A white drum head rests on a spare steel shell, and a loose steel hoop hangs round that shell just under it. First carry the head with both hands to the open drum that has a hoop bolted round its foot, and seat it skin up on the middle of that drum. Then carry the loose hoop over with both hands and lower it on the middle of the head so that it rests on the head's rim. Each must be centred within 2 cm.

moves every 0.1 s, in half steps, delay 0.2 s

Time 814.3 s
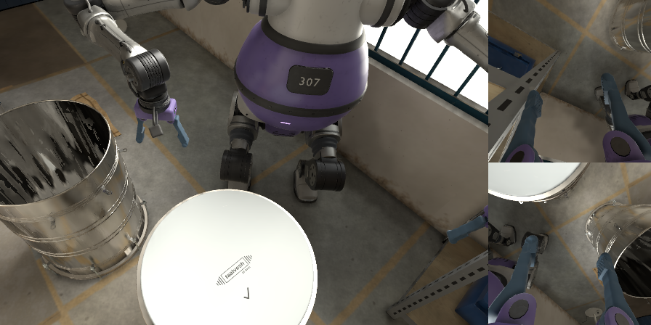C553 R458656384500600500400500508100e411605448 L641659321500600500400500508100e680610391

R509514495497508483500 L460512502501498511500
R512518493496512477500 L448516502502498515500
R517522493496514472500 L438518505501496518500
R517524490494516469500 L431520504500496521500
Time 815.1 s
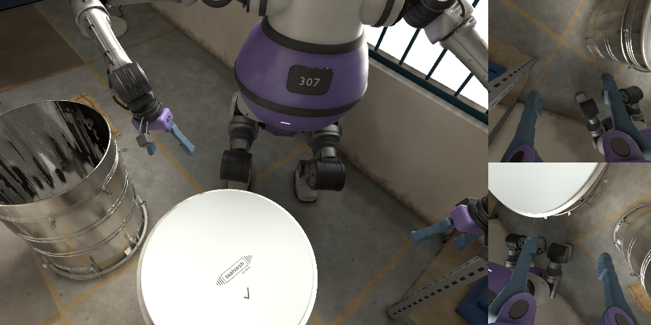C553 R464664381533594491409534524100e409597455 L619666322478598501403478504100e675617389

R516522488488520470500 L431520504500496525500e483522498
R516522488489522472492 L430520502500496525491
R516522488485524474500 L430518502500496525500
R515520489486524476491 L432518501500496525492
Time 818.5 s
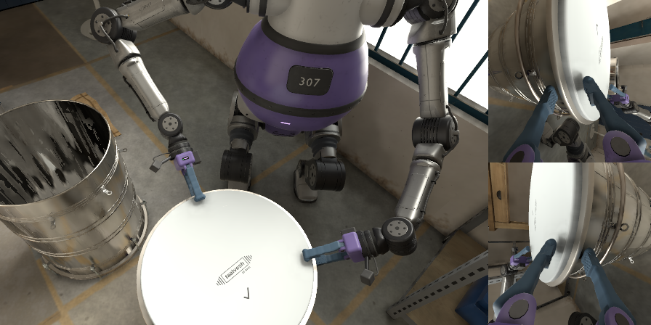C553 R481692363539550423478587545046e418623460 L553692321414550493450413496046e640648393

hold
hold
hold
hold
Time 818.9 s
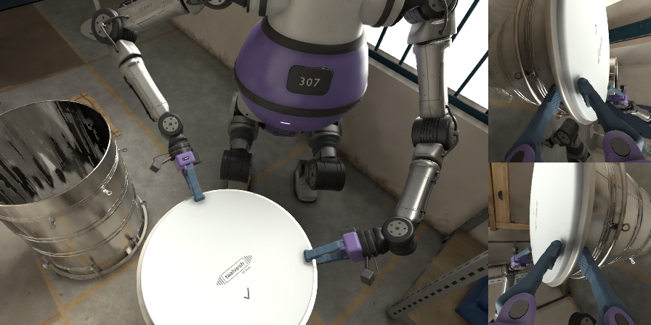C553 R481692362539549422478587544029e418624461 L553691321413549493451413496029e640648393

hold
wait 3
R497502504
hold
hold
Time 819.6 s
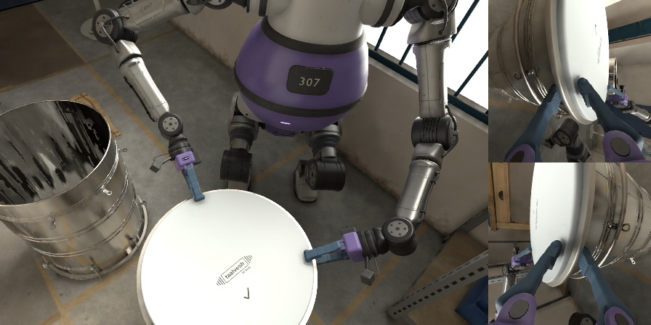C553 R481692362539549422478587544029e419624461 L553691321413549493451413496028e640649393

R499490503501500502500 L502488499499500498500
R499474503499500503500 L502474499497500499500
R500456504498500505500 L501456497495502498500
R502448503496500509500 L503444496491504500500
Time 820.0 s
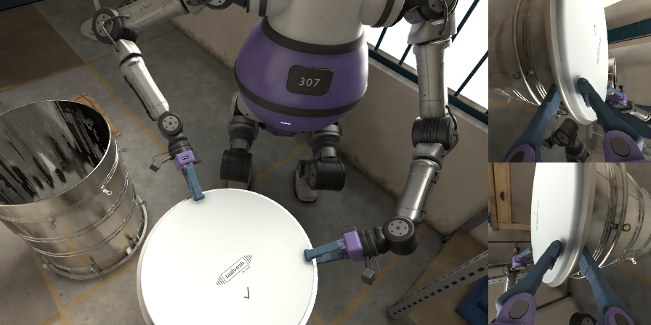C553 R481690363539548421479588543028e418624462 L553690321413548493452412496028e640649394

R503448505494498510500 L503442496488506500500
R503452505496498509500 L503450496488504500500
R500462504496498509500 L501462497490504499500
R499476503496498509500 L501474497492502498500
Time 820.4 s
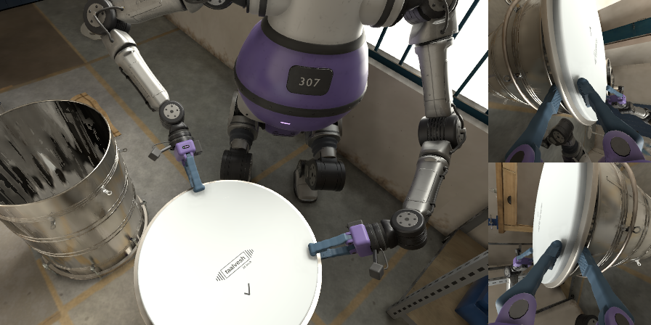C553 R482679363537546419479589541028e415617461 L553679321411546492454411499028e644647393

R498488501 L501484497
hold
L499498498495502496500
L500500500494502494500
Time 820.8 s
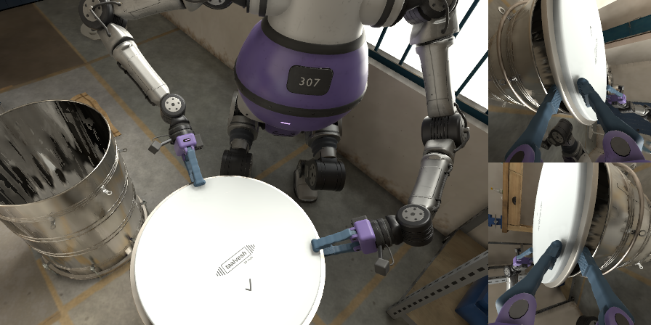C553 R482674363536544418477589538028e414613460 L553674320411544492455411502028e645646393

L500500500
L500500500494502494500
L500500500493502492500e506492494
Le516484488
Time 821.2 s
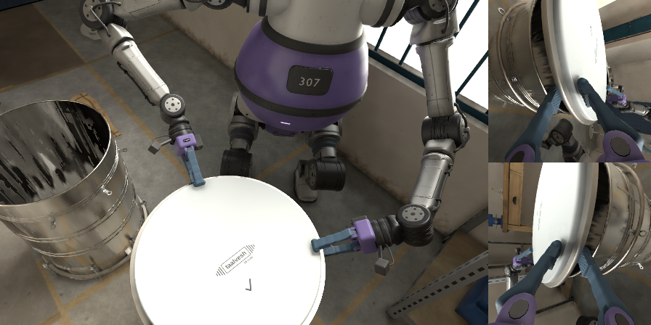C553 R482674363536544418477590538028e414614461 L553674320411544492455411502028e645646393

Le524474482
Le525470479
Le522468478
R493500508501500506500 L495502503493502492500e515472482
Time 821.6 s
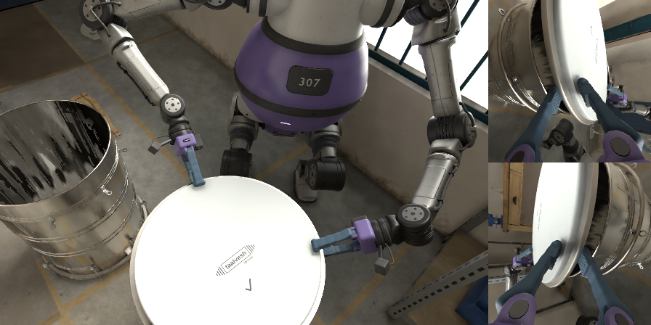C553 R482674363536544418477590538028e414614461 L553674320411545492455411503028e648644391

R483500519 L482502512e505484488
R467500532503502505500 L467502523494504494500e496496493
R454500544503504505500 L451502532494506494500e487500493
R441502554502506508500 L440498540494506494500e483502494
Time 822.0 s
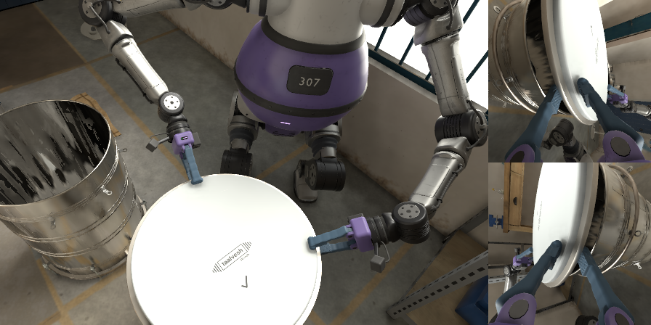C553 R479674365536544417478590538028e413612462 L551674322411545492454411504028e650639388

R436502561502506508500 L432498547494506494500e477502492
R433500565e481370421 L429500549495508496500e472502491
R432498568504504507500e492382413 L425498551496508497500e469502490
R428498568502506508500e504408429 L421498556496508497500e465504490
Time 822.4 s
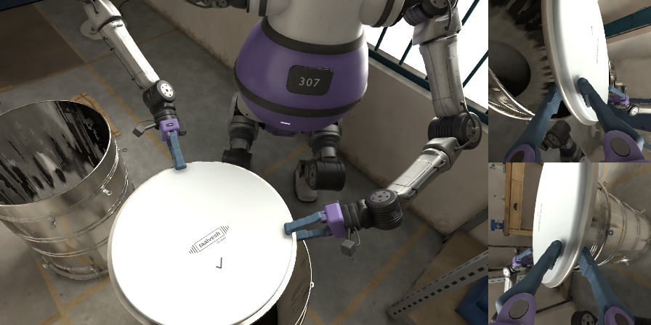C553 R467675378532543416479590539028e409595462 L537674331412547495453412506028e646641387

R427500571504506507500 L422498557496508497500e460504490
R426502569504506507500 L420498558497508499500e457504492
R429502570504506507500 L422498557497508499500e452502492
R430502571502506508500 L421498560496510497500e450502493
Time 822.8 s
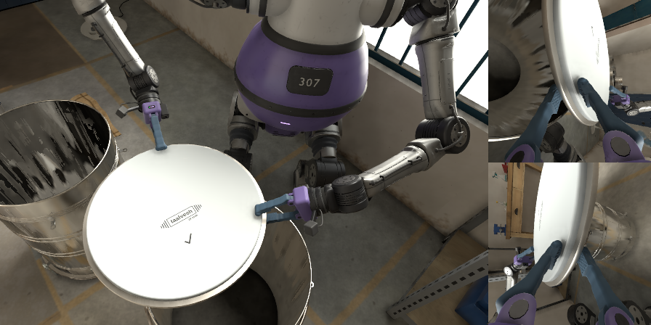C553 R452674393530543415481590539027e409575447 L519674344412547498453412508028e638642385

R430502571503506510500 L422498562496508497500e448504497
R430502571505506509500 L425498563497508499500e445504501
R431500573504508507500 L425498563497508499500e444502502
R432502575504508507500 L423498564496508497500e441502505
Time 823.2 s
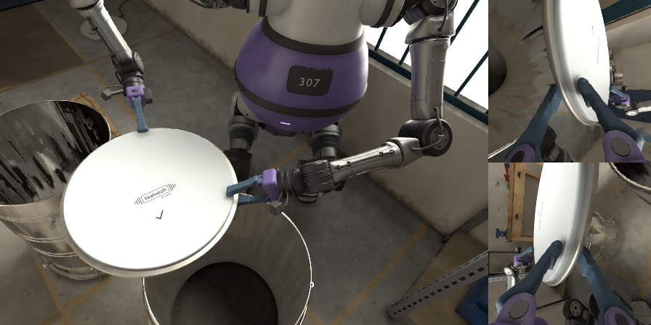C553 R436674409526543414482590540027e410572444 L502674357412547502453412510028e627643384

R435502576504508507500 L426498564496508497500e439504509
R435502576505506509500 L427500566497510499500e439502514
R435506576505506509500 L429504565e439504518
R436508575506506506500 L430506567496508500500e438498516
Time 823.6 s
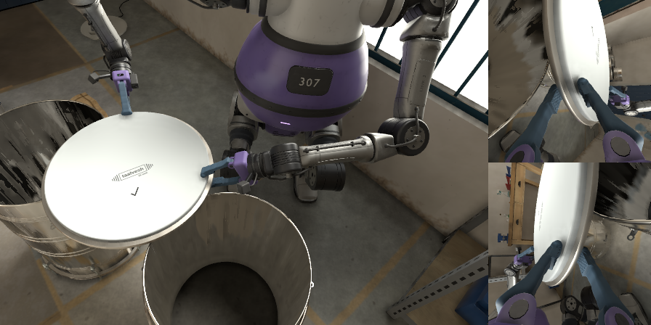C553 R422674426522543412485590540027e410574446 L485673370412547506454412512028e613644386

R439512571506506506500e497520536 L432508563e441480501
R444516563505506509500 L438512557496506497500e441466492
R453520551505506509500 L450516546496506497500e448462488
R462522539 L460518536496506497500e456466490
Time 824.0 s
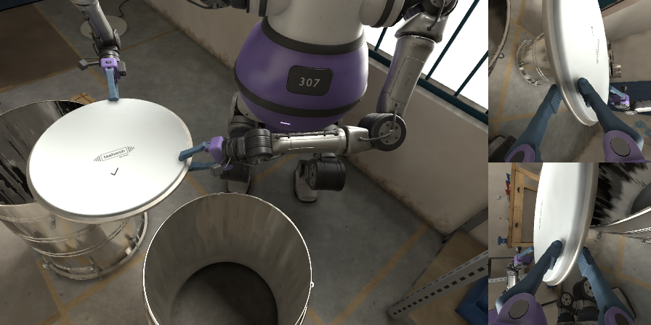C553 R408675442519543412486590541027e409580453 L469675384412546509455412513028e599644388

R472522527 L472518527e465474494
R482518517 L482514517e478486501
R490510506 L492506507e488492502
L497502504e497496502
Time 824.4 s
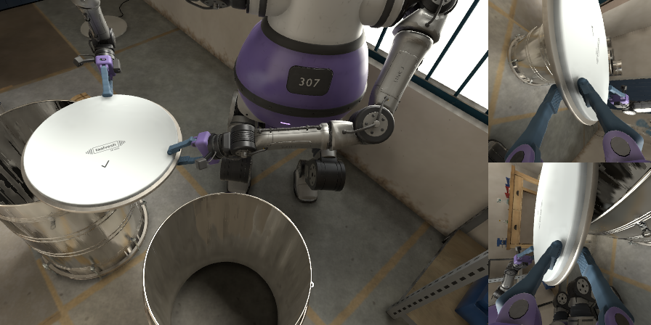C553 R401680450518543412486590541027e409587460 L461679391412546511455412514028e589638387

Le500498500
hold
R497504499506502506500 L498500501496502497500
R493510499508502502500 L494508501499502494500
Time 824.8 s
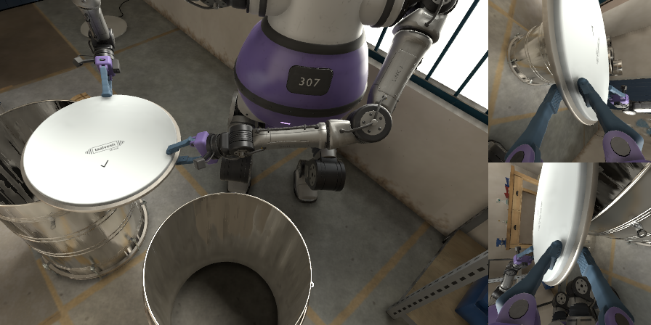C553 R401680450518543412486590541027e409588461 L461680392412546511455412514028e588637388

R490516499513502499500 L491514500502502492500e482486501
R493516499512502498500 L494516501503502489500e485486502
R496512500512502498521 L497512502503502489500e488492502
R497508499 L497510499502500492500e492494502
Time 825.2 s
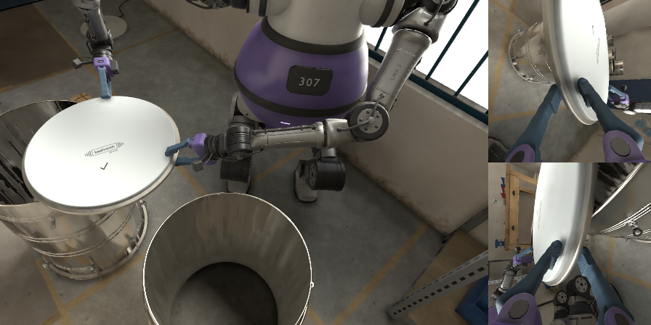C553 R399682450519546413489589545027e409588461 L460682392413548513453413512028e586636388

Le496494500
Le497494499
R501502502503502501500 Le499496498
R511500503503506501500 Le499494498
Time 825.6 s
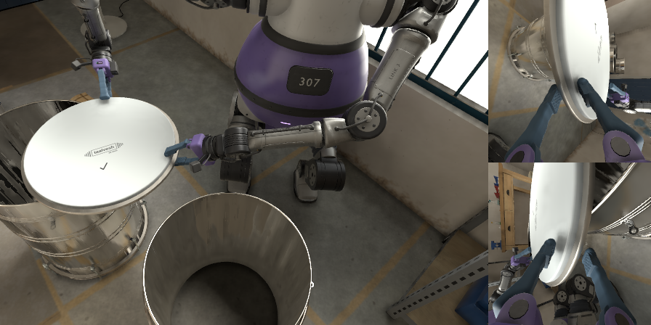C553 R399683450519549415490587548048e409588461 L459683393415550515451413510028e584636389

R524500505500514500500 Le499494498
R536500507500522500500 Le496492497
R547502506500526500500 Le498494497
R557500503500530500500 Le499494498
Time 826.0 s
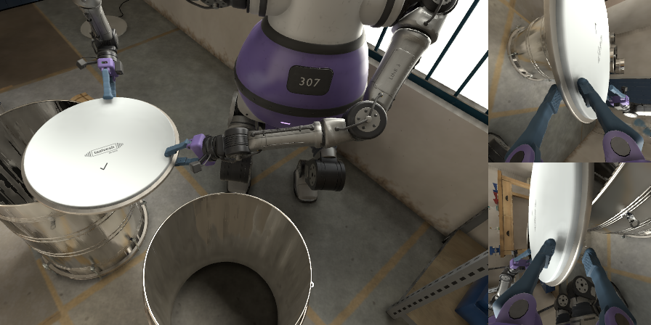C553 R403683451512550414493587550048e409587460 L459683393415550515451413510028e584636389

R562500500500536500500 Le497494499
R563500494500536500500 Le497494499
R565500489500536500500 Le499494498
R562500484500536500500 Le498492497
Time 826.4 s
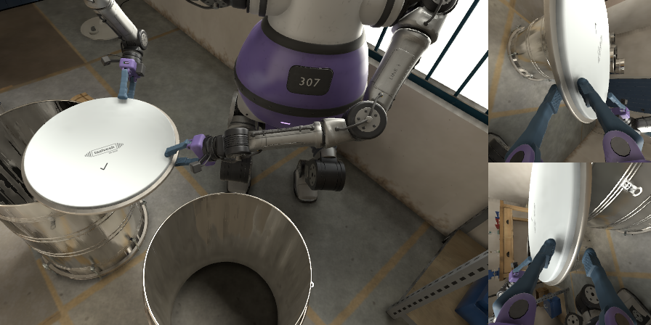C553 R416683452490550414506586550048e409586460 L459683393415550515451413510028e584636389

R560500480499534498500 Le498490497
R559500474497534499500 Le497494499
R558500468500536500500 Le496494497
R554502465500536500500 Le497494499
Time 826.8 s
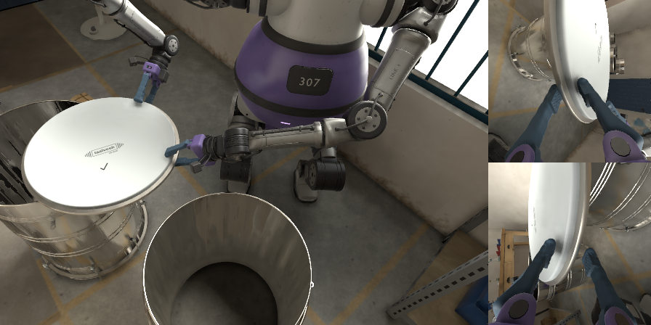C553 R430683448467550420520586546048e409590463 L459683393415550515451413510028e584636389

R549502461500534500500 Le496494500
R544500459500532500500 Le496492497
R539500460500530500500 Le495490496
R531500465499526498500
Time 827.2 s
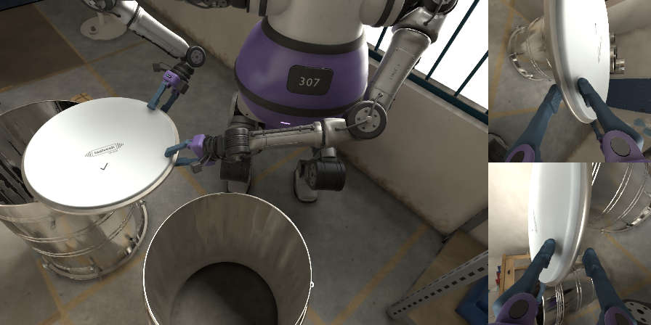C553 R441684440446550433531586539048e411601470 L459683392415550515451413510028e584636389

R523500471499522498500
R515500478500516500500
R510500485500510500500
R505500493
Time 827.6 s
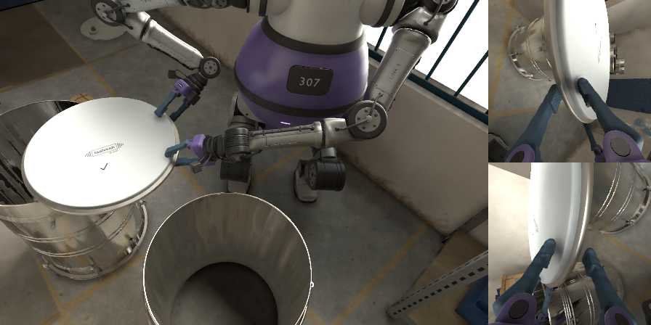C553 R448684432434551444539586533048e416613476 L459683392415550515451413510028e584636389

hold
R500500500
R500500500500500500460
R500500500500500500460
R500500500500500500460
hold
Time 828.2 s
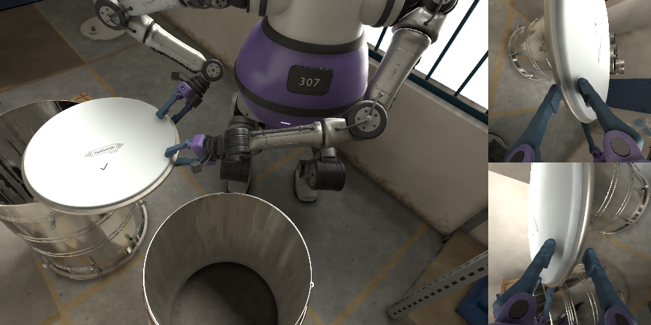C553 R449684431432551447540586532048e418617476 L459683392415550515451413510028e584636389

R500500500500500500466
R501502502
hold
L499502498
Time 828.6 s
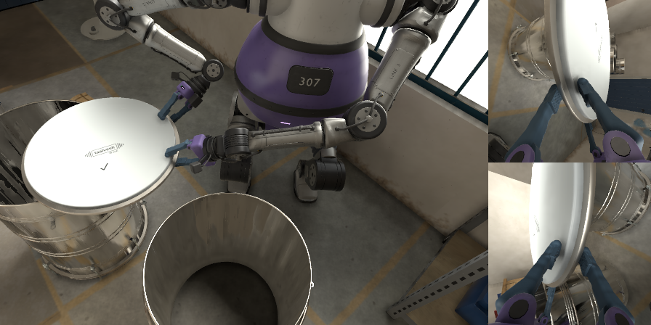C553 R449683431432550446539587531030e418617476 L460683392415550515451413510028e584636389

hold
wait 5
L498504497
hold
hold
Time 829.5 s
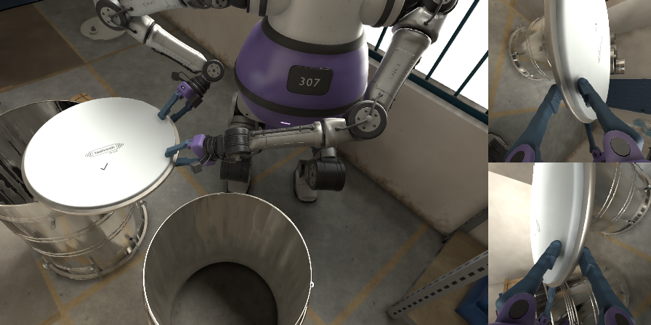C553 R449683431432549446539587530029e418617477 L460683392415550515451413510028e584636389

L498504497503498501532
hold
hold
L497500499
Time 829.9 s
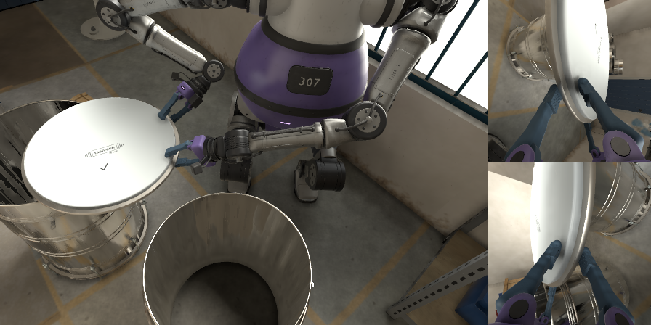C553 R449683431431549446538587530029e418618477 L460684392414549515452413508038e585637389

hold
R494502497 L502498499e500490491
R485502490 L506496499e505490488
R473500481 L512494498e512496489
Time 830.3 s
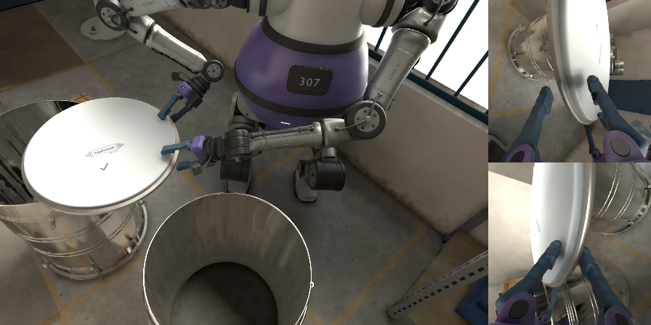C553 R449683431431549446538587530029e418618477 L459684392414549515451413508060e584636389

R463500475 L517492497
R448500476503496498500 L523486496
R434500484503492498500 L529482495
R424500499503486498500 L533480493
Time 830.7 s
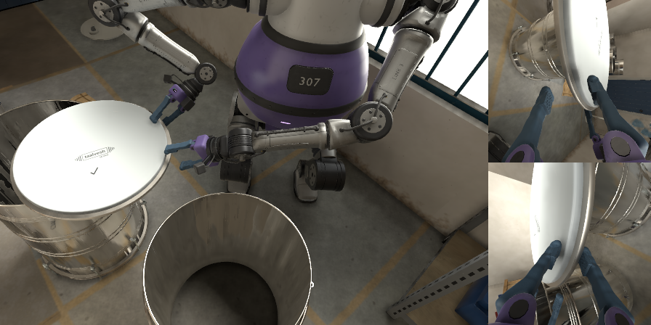C553 R442683426432549446539587530030e416613473 L462682392414550514451413508060e587635387

R421498519503482498500 L533482493
R424498536503478498500 L523488496
R431500548503478498500
R430500551503478498500
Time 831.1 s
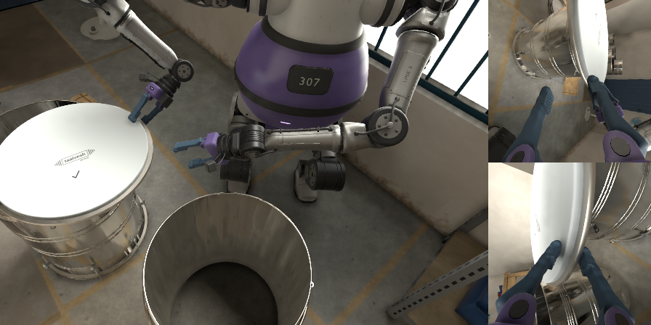C553 R425683428439549438535587535029e410595464 L469678390414550514451413508060e595635382

R429500549503478498500
R427502545504478500500
R423502543504478500500
R421502539506478499500
